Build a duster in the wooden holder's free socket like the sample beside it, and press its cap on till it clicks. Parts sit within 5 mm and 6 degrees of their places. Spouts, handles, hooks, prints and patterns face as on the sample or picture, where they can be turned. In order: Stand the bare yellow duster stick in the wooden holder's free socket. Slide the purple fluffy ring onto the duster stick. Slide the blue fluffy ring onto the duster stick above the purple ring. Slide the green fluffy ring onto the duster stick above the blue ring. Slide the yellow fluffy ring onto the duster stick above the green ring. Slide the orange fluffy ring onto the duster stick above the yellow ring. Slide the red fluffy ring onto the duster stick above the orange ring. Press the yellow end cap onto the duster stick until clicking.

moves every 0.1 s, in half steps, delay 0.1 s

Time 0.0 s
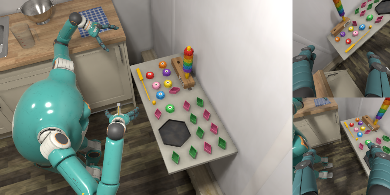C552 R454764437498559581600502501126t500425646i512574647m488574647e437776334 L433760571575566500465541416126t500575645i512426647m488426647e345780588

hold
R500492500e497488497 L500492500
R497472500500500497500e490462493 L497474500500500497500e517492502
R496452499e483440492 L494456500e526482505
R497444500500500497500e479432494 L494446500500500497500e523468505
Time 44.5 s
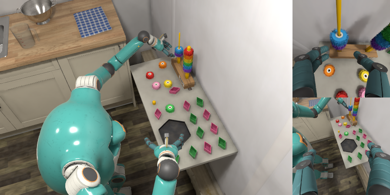C552 R503751390498559581600502501126t500425646i512574647m488574647e479758286 L519799572570570516522500403063t500541646i512460647m488460647e418793531

L480530395498524496500e455542469
L487530393498524496500e462538468
L490528393500524497500e468534467
L490530393500524497500e469534466
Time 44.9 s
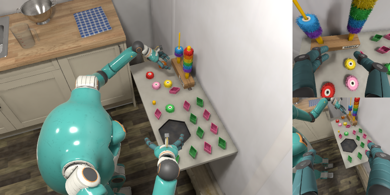C552 R503751390498559581600502501126t500425646i512574647m488574647e479758286 L514805550574568504505500400063t500541646i512460647m488460647e409802524

L489532394498522496500e470532464
L489530394498522496500e473530464
L489530394498522496500e475526466
L490530393498524496500e477524466
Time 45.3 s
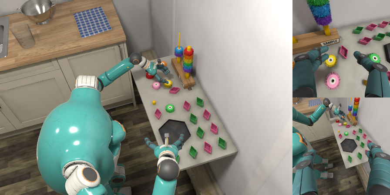C552 R503751390498559581600502501126t500425646i512574647m488574647e479758286 L512811526575565491489500401063t500541646i512460647m488460647e403808516

L490530396500524497500e480522465
L492534400500522497500e483522465
L495538408498522496500e485520467
L500538429498520496500e489514474
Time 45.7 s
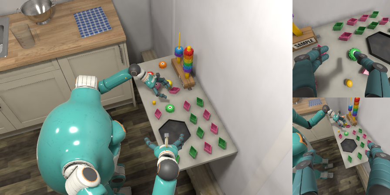C552 R503751390498559581600502501126t500425646i512574647m488574647e479758286 L510818504574563479473500404063t500541646i512460647m488460647e399813509

L504532455500516497500e497508483
L505528474500510500500
L504522487500506500500
L504512496499504499500
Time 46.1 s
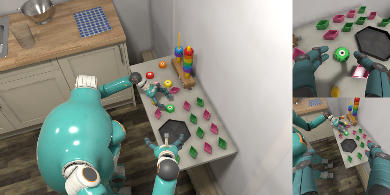C552 R503751390498559581600502501126t500425646i512574647m488574647e479758286 L510825495573562471463500407063t500541646i512460647m488460647e398815506

L503510497
L501506499500502500500
hold
hold
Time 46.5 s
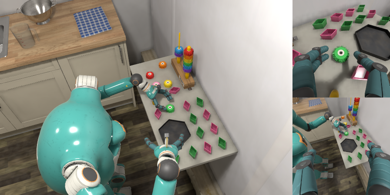C552 R503751390498559581600502501126t500425646i512574647m488574647e479758286 L511826494573562470461500408063t500541646i512460647m488460647e398815506

L504506498
L508514497
L514526494
L518534492
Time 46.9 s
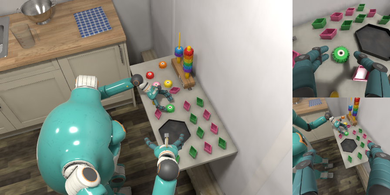C552 R503751390498559581600502501126t500425646i512574647m488574647e479758286 L512828494573562470461500408063t500541646i512460647m488460647e399815505

L515536495499500501500
L510530498t500496500i500504500m500504500
L504520498t500495500i500505500m500505500
L500512500t500495500i500505500m500505500
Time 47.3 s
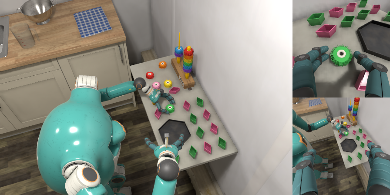C552 R503751390498559581600502501126t500425646i512574647m488574647e479758286 L515835492572562469461500408061t500539646i512461647m488461647e401817503

Lt500495500i500505500m500505500
Lt500495500i500505500m500505500
Lt500495500i500505500
Lt500495500i500505500m500505500
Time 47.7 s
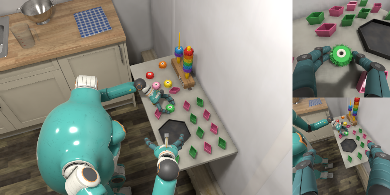C552 R503751390498559581600502501126t500425646i512574647m488574647e479758286 L515836493573562470461500408051t500534646i512467647m488463647e400817503

Lt500500499i500500499
L497502497t500501500m500505500
L497492497t500499500i500501500m500501500
L499474499t500490498i500507499m500505499e506500503
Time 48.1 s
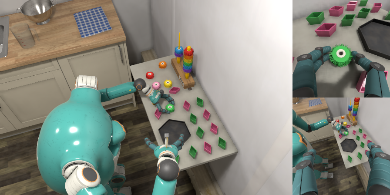C552 R503751390498559581600502501126t500425646i512574647m488574647e479758286 L514835492572562470461500408050t500534646i512467646m488466647e400816504

L502442504t500481495i500514498m500511498e515496514
L502420513500496500500t500476492i500518496m500516496e522488526
L504408531500492500500t500478493i500518496e527480539
L508406548500488500500i500519495m500517496e531476543
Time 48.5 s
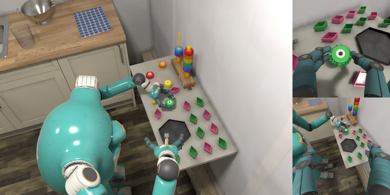C552 R503751390498559581600502501126t500425646i512574647m488574647e479758286 L515820496573562472464500407045t500530645i512468646m488466646e405814509

L510414566500484500500i500519496e532474545
L510422577500482500500e530472544
L512428582500480500500e530470541
L512426582501480499500e531466540
